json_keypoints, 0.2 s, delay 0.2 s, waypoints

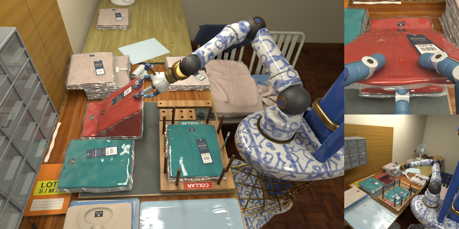R 631 -168 189, 80 -6 -60, -35 -85 -40, 31, tips 0 -31 147, 27 16 147, -6 5 142. Base. Camera 609 550 856, -12 -66 -74, -99 11 5
{"arm": {"points": [535.3, -160.8, 260.1, 640.4, -146.1, 198.6, 622.5, -189.0, 178.6], "thumb": [0.0, -30.8, 146.9], "index": [27.3, 16.5, 147.3], "middle": [-5.7, 4.5, 142.0]}, "base": [0.0, 0.0, 0.000]}

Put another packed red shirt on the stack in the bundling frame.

{"arm": {"points": [542.8, -160.8, 322.7, 636.9, -152.1, 246.7, 622.9, -181.8, 234.1], "thumb": [0.0, -26.3, 145.8], "index": [22.3, 17.4, 146.3], "middle": [4.5, -1.9, 135.8]}}
